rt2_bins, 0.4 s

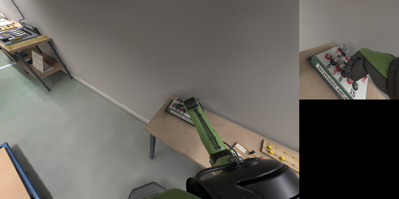R 519 -412 95, 2 -11 -99, 80 -60 8, 4, tips 14 39 123, 24 57 125, 4 59 125, -10 43 56. Base. Head -17 49. Camera 116 -18 756, 63 -20 -75, -30 -96 0

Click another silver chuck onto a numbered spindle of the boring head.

0 134 125 149 128 128 119 255 128 128 128 128 128 128 128 128 128 128 128 128 128 128 128 128 128
